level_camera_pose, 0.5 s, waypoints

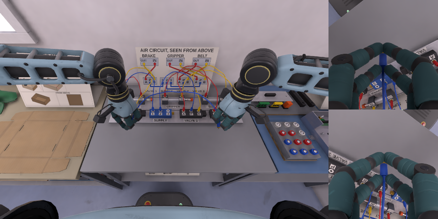R 212 399 240, -1 100 -6, -85 -4 -52, 0, tips 19 -5 131, 19 8 131, -19 10 131, -19 -9 131. L -129 401 242, -2 100 -6, -85 2 53, 0, tips 19 6 131, 19 -7 131, -19 -10 131, -19 9 131. Base. Head 0 53. Camera 624, 0 80 60, 100 0 0
R553600310499600494415496448000t500500500i500500500m500500500r500500500 L468600311498600494415502553000t500500500i500500500m500500500r500500500 B500500500 E500500

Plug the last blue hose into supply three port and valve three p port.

R573608335486596522406494467001t500504498i500496498m500494497r500506498 L496608336514597522406506534000t500497498i500506498m500508497r500492497 B500501500 E501500
